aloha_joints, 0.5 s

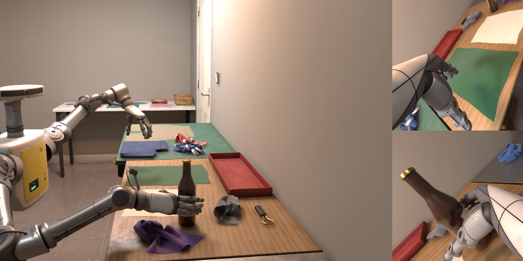R joints 40 64 -21 96 -129 34 -77, 763 -281 92, 58 77 -26, 80 -61 0, 104, tips 9 -10 133, 25 112 135, 7 113 135, -11 113 131. L joints 67 102 -32 133 105 -70 31, 491 320 174, 0 0 -100, -89 45 0, 104, tips 9 10 133, 25 -112 135, 7 -113 135, -11 -113 131. Torso joints 458. Base. Camera 816 -1422 571, -2 98 -21, 100 2 1
[1.161, 1.774, -0.563, 2.320, 1.840, -1.214, 0.537, 1.00, 0.009, 0.010, 0.133, 0.025, -0.112, 0.135, 0.007, -0.113, 0.135, -0.011, -0.113, 0.131, 0.697, 1.112, -0.361, 1.675, -2.248, 0.600, -1.347, 1.00, 0.009, -0.010, 0.133, 0.025, 0.112, 0.135, 0.007, 0.113, 0.135, -0.011, 0.113, 0.131, 0.458, 0.000, 0.000, 0.000]

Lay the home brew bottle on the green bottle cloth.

[1.160, 1.779, -0.562, 2.322, 1.843, -1.212, 0.535, 1.00, 0.009, 0.010, 0.133, 0.025, -0.112, 0.135, 0.007, -0.113, 0.135, -0.011, -0.113, 0.131, 0.696, 1.115, -0.359, 1.678, -2.247, 0.601, -1.347, 1.00, 0.009, -0.008, 0.134, 0.025, 0.110, 0.135, 0.007, 0.111, 0.135, -0.011, 0.111, 0.131, 0.458, 0.000, 0.000, 0.000]
